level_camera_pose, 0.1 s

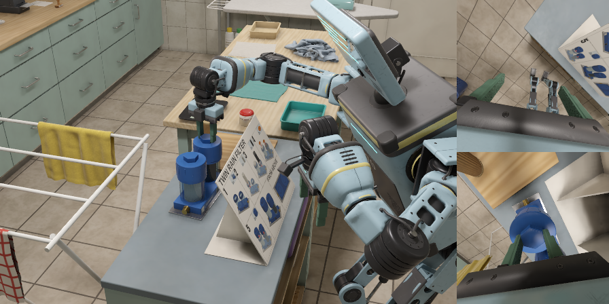R -81 875 1569, 1 100 -1, 81 -1 -58, 40. L 197 795 1068, 0 100 0, -21 0 98, 110. Base. Camera 1876, -1 51 86, 100 1 0
R480719642501600499581499442040 L549699517500600500479500598110 B500500500

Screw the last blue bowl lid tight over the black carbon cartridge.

R480719642501600499549499413027
